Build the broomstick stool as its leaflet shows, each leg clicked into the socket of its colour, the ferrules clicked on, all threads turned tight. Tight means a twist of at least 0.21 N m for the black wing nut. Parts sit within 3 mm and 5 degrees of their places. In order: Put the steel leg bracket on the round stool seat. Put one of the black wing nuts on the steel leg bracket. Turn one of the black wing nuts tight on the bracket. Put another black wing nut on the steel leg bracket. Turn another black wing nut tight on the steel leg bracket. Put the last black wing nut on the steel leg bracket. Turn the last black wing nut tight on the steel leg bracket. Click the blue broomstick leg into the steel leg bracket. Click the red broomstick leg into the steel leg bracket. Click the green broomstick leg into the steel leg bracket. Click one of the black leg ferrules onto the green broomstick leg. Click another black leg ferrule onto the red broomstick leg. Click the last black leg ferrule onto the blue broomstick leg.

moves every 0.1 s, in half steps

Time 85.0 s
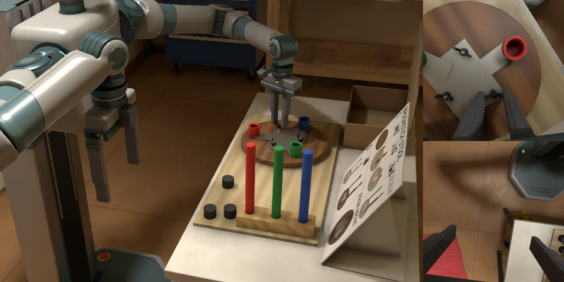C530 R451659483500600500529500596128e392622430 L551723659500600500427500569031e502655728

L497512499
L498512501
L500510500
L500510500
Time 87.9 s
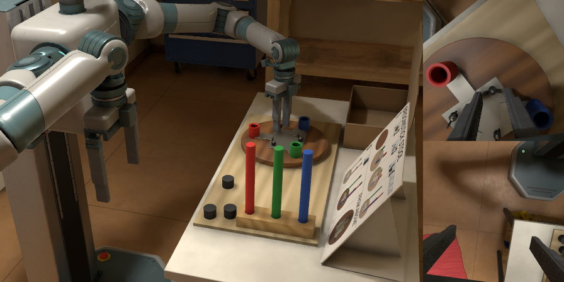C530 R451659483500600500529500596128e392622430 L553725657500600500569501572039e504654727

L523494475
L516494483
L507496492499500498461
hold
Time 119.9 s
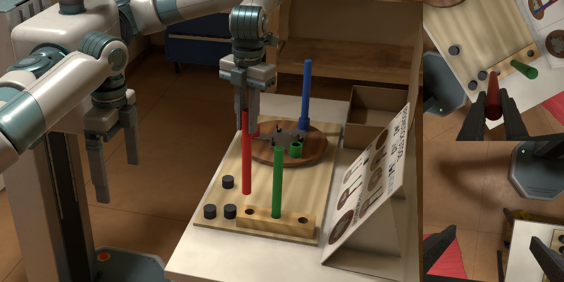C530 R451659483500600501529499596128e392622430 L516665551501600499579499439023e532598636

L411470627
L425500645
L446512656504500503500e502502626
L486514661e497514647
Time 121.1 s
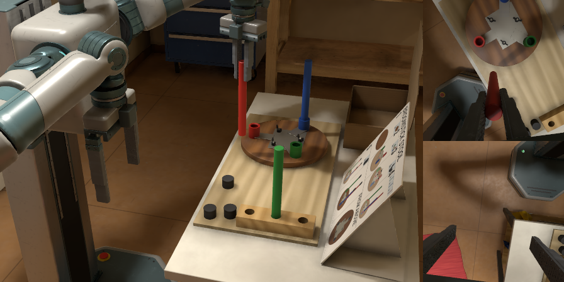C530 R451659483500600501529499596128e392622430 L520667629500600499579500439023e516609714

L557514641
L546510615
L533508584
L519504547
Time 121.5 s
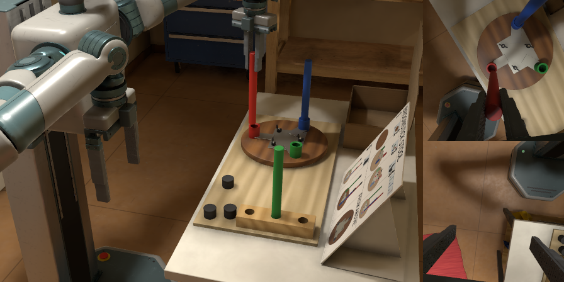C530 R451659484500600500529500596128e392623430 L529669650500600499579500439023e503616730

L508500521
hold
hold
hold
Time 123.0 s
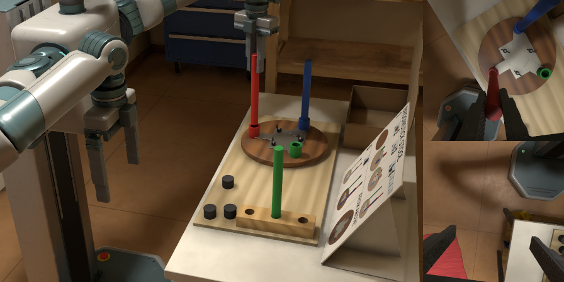C530 R451659483500600500529500596128e392623430 L530673652500600500579500439023e502618732

L498528501
L498534501
L498538501
L498538501e499510503
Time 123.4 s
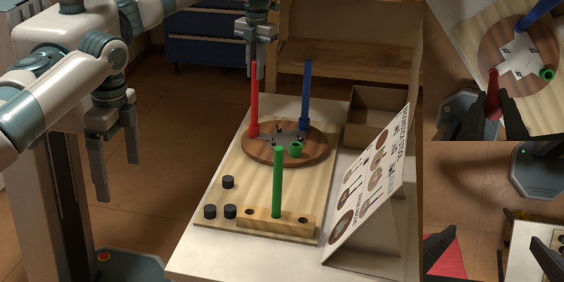C530 R451659483500600500529500596128e392623430 L530678652500600500579500439023e502620732

L498532501e499506503
L498524501
L498516501
L497520499
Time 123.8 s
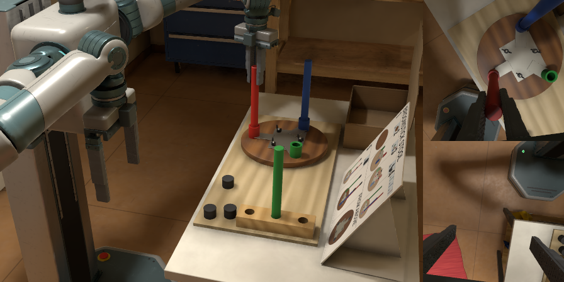C530 R451659483500600500529500596128e392622430 L530682653500600500579500439023e502621732

L497526499
L497530499
L497532499
hold
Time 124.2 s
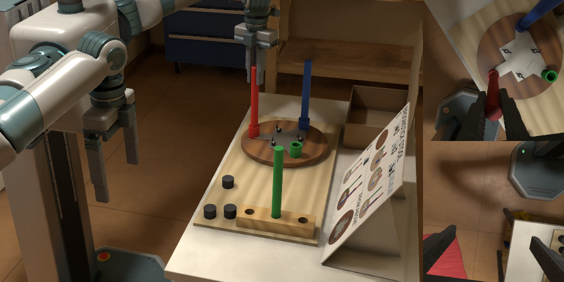C530 R450659483501600500529499596128e392622430 L530682652500600500579500439023e502621732

L498532501500500500500
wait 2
L497524499
L497516499
L497508499
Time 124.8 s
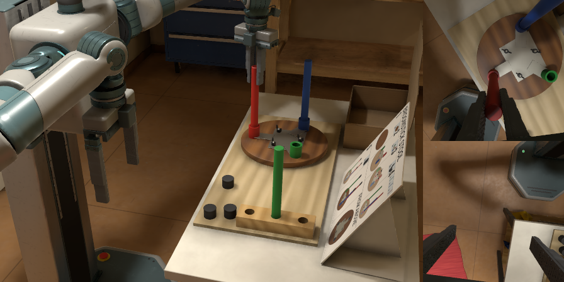C530 R451659483500600500529499596128e392622430 L530682652500600500579500439023e502621732

L497500499
L497496499
L497492499
hold
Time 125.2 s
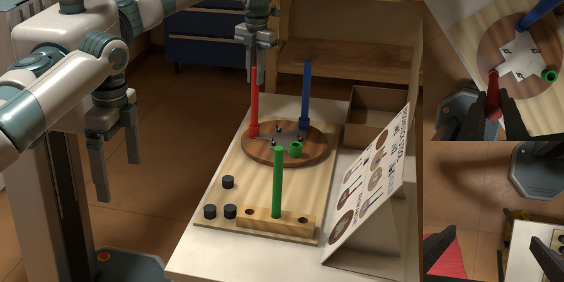C530 R451659483500600500529500596128e392622430 L530682652500600500579500439023e502621732

hold
L497498499
hold
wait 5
L498498501
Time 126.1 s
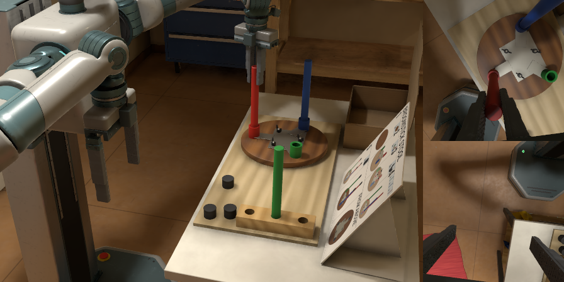C530 R451659483500600500529500596128e392622430 L530682652500600500579500439023e502621732

L498498501500500500523
hold
L497496499
L497496499
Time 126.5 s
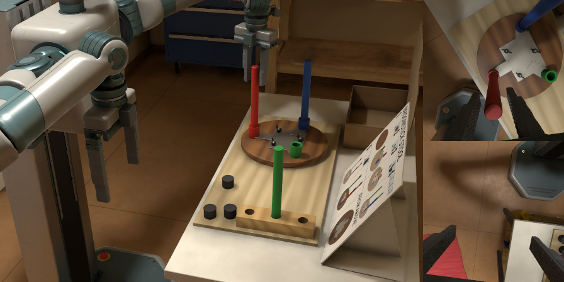C530 R451659483500600500529500596128e392622430 L530682652500600500579500439046e502621732

L498496501
L498484501
L497462499
L486436485
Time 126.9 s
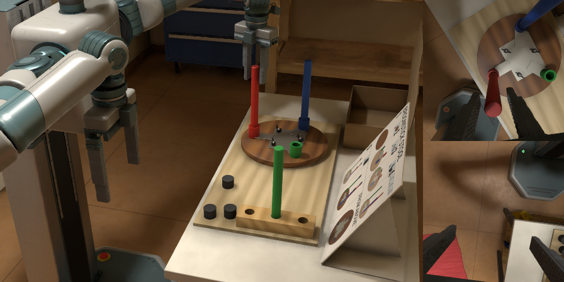C530 R451659483500600500529500596128e392622430 L530679652500600500579500439046e502620732

L468416462
L444424432
L421448405e559448426
L413478383e574450405
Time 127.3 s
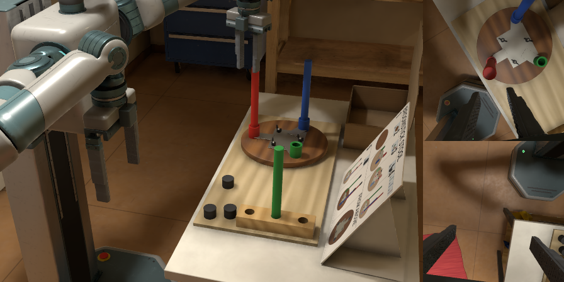C530 R451659483500600500529500596128e392622430 L522667642501600500579499439046e508613725

L415496370e582450381
L441504359
L473508352
L507508347
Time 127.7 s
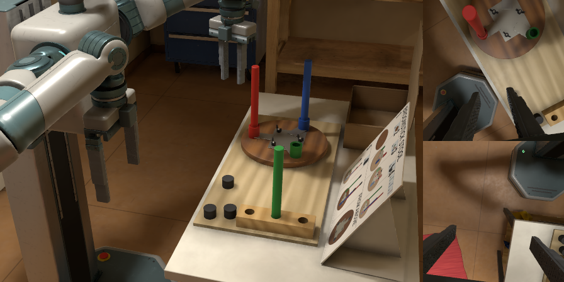C530 R451659483500600500529500596128e392622430 L511667618501600501579500439046e523605702

L532508348
L546508350e548496353
L551508352
L554508353
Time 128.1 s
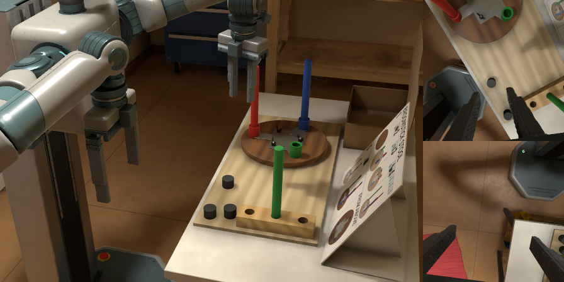C530 R451659483500600500529500596128e392622430 L518668592499600501579501439046e532603675

L554508353
L556508352
L556508352e502508360
L554506357
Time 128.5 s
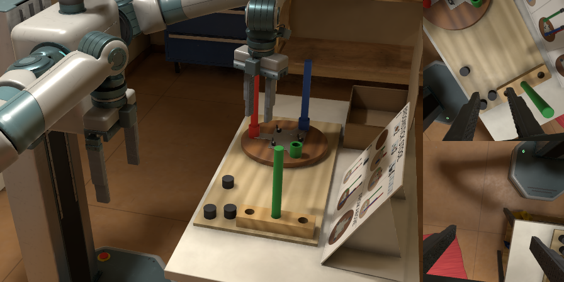C530 R451659483500600500529500596128e392622430 L528669565499600501579501439046e535605650

L553506364
L545506388
L534504416
L522502449
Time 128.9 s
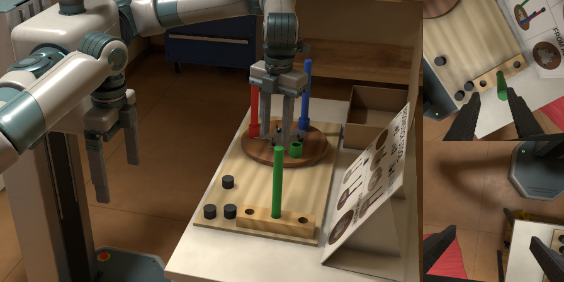C530 R451659483500600500529500596128e393622430 L535670544499600501579501439046e533607629

L513500476
hold
hold
hold
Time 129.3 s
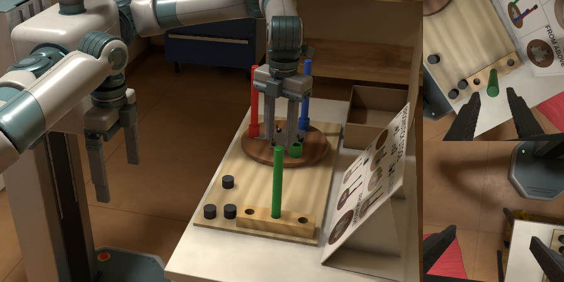C530 R451659483500600500529500596128e393622430 L537671541500600500579500439046e532607626

hold
hold
L500498504
hold
hold
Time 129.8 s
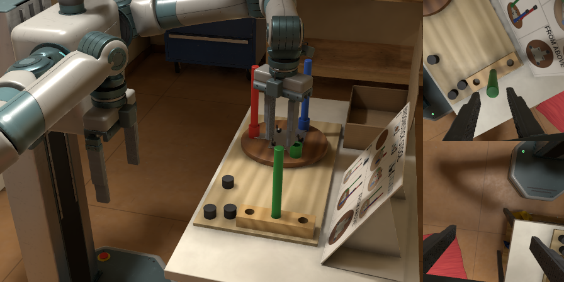C530 R451659483500600500529499596128e392622430 L537671541500600500579500439046e532607626

hold
L497500504
L497514504
L498530505
L498550505e505526502
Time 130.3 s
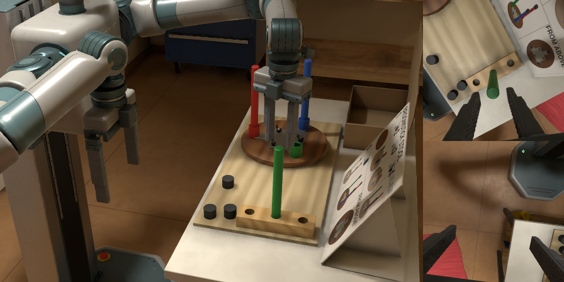C530 R451659483500600500529499596128e392622430 L537673541500600500579500439046e533609627

L498562505e506532499
L497566504e505536497
L499562503e505540497
L496550502e504532498
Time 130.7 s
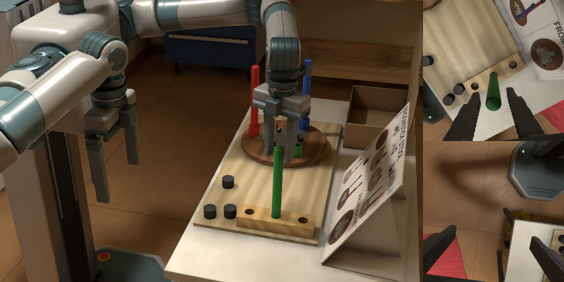C530 R451659483500600500529499596128e392622430 L537684542500600500579500439046e534614627

L499534503
L497518504
hold
hold
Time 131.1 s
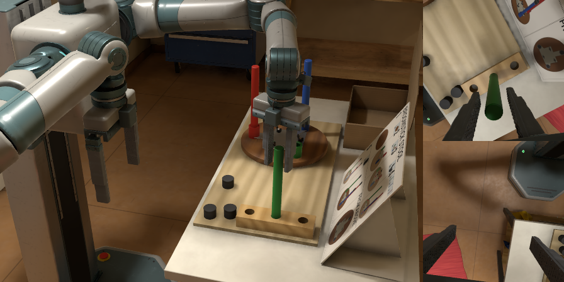C530 R451659483500600500529499596128e392622430 L537689542500600500579500439046e534617627

L499498503500500500460
L499498503500500500460
L499498503500500500475
hold
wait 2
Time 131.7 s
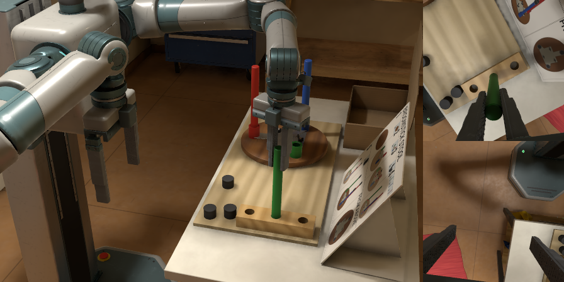C530 R451659483500600500529499596128e392622430 L537689542500600500579500439023e534617627

L499474503
L501448506
L505410524
L512394550
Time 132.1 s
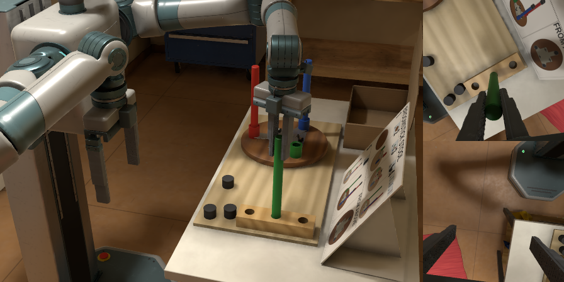C530 R451659483500600501529499596128e392622430 L538679543500600499579499439023e534613628

L526408597e506450584
L534440631e510466614
L542474656e510488642
L545490663e505502649
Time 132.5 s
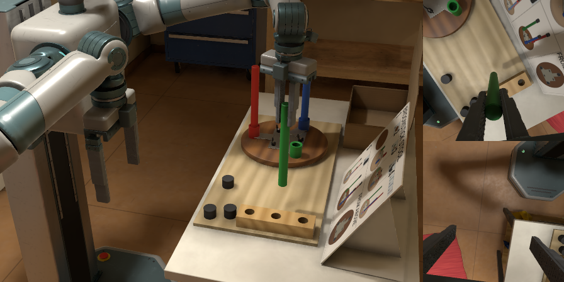C530 R451659483500600500529499596128e392622430 L544669565500600499579499439023e535606647

L546498665e497508647
L545498663
L545498663
L544498661
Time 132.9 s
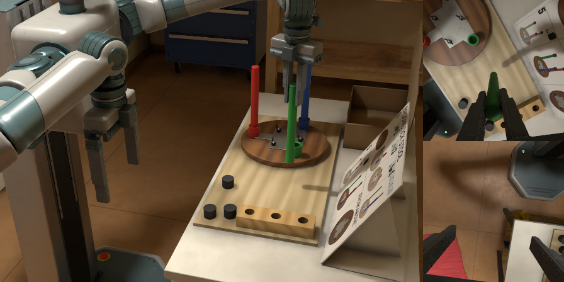C530 R451659483500600501529499596128e392622430 L552669594500600500579500439023e534608674

L543500658e466514629
L539500646e463512614
L530498619e468508588
L521498588
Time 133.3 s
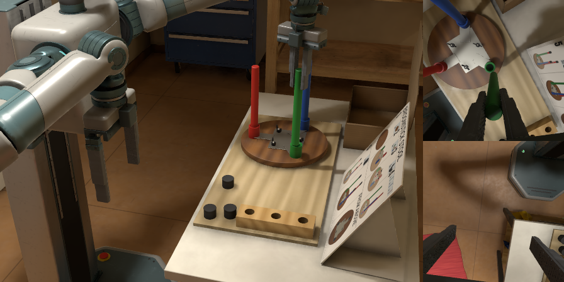C530 R451659483500600500529499596128e392622430 L559670618500600499579500439023e527611695

L513498549
hold
L500498504
hold
